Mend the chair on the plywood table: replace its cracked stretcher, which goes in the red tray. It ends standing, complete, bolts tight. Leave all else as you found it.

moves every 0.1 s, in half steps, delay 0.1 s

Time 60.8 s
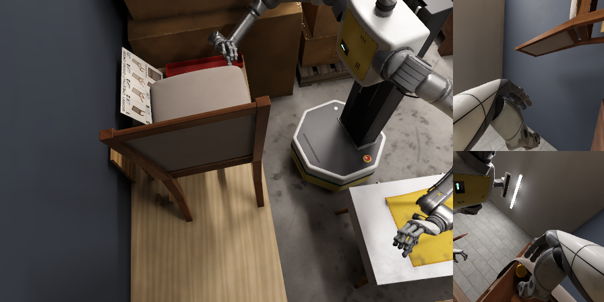C564 R476799506519515403515402487050t513518634i526583635m507584635r489544571e525792602 L617806299434513426549583471057t513486634i525413635m506412635r489411631e711790394

R502500502517520387500e561472573
R502500500517520387500
R502500500517520389500
R502500500517518391500
R504500501518516395500
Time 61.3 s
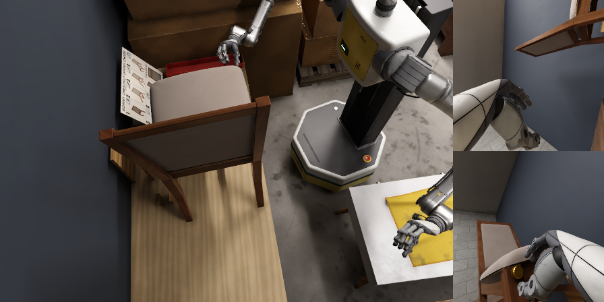C564 R476798506518513402424439478050t513518634i526583635m507584635r489544571e539785619 L617806299434513426549583471057t513486634i525413635m506412635r489411631e711790394

R506500497517512403500
R508500497516510409500e573594494
R508500501515510415500e560606476
R501500508516514411500
R499498504517514401500
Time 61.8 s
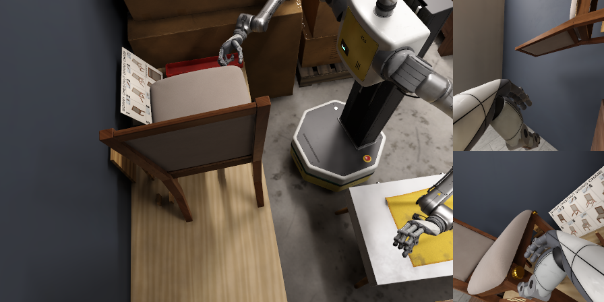C564 R477799506518511402403520484050t513518634i526583635m507584635r489544571e553795623 L617806299434513426549583471057t513486634i525413635m506412635r489411631e711790394

R498500502519512391500
R498500502519510390500
R500500500519510388500
R502500502519508388500
R502498502517506387500
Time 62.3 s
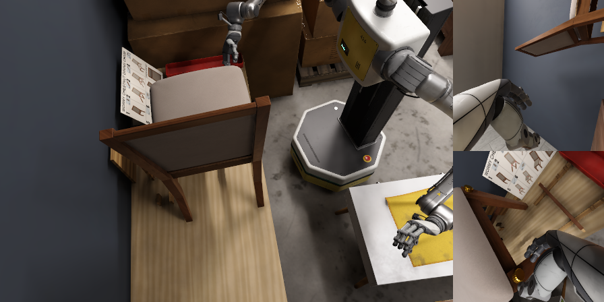C564 R476799506517508402464593501050t513518634i526583635m507584635r489544571e540783621 L617806299434513426549583471057t513486634i525413635m506412635r489411631e711790394

R500498502515506387500
R500498500513504387500
R500500500511500386500
R502498500506498410500
R500498500502498454500
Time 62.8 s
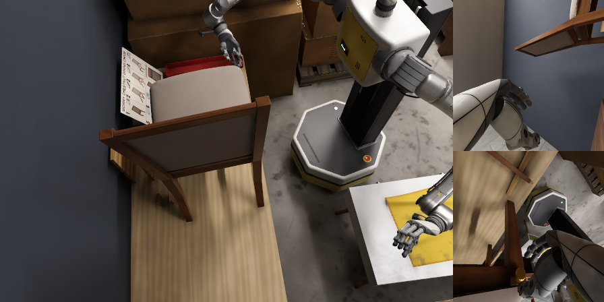C564 R476799506517502402560579512050t513518634i526583635m507584635r489544571e523777609 L617806299434513426549583471057t513486634i525413635m506412635r489411631e711790394

hold
hold
hold
hold
hold
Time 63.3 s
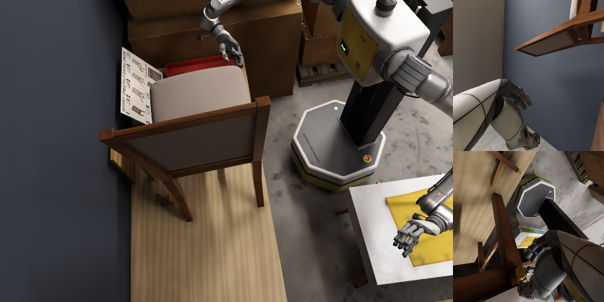C564 R476799506518500402568572513050t513518634i526583635m507584635r489544571e520777605 L617806299434513426549583471057t513486634i525413635m506412635r489411631e711790394

R500502502
hold
hold
hold
R506498487t500503501i500497501m500497500
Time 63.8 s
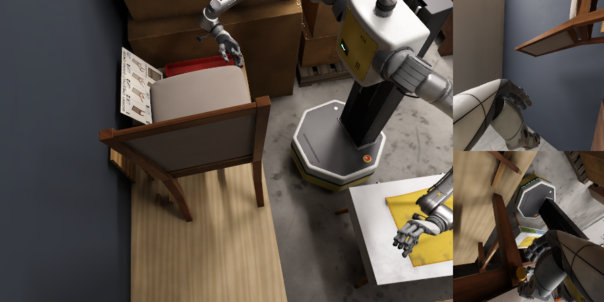C564 R476799506518500402568572513050t513518634i526583635m507584635r489544571e520777605 L617806299434513426549583471057t513486634i525413635m506412635r489411631e711790394

R510496471t501506501i500494501m500493500
R510496467t501509500i500491500m500490500
R510496473t502511500i500490500m500489500
R506496483t502511500i500489500m500489500
R504498488t502510500i500495500m500495500
